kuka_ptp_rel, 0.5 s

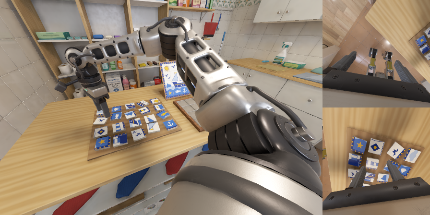R joints 119 33 -122 83 -63 79 -47, 508 -199 115, -1 0 -100, 100 -5 -1, 60. L joints 129 39 -99 104 -57 98 -115, 376 145 246, 0 0 -100, 0 -100 0, 110. Torso joints 381. Base. Head -52 36. Camera 94 -69 390, 50 -64 -58, -78 -62 0

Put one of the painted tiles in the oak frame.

R: PTP_REL {A1 -11.16, A2 -11.33, A3 -2.55, A4 -24.56, A5 3.43, A6 -2.34, A7 28.41}
L: PTP_REL {A1 0.01, A2 0.03, A3 0.01, A4 0.05, A5 0.00, A6 -0.01, A7 0.02}
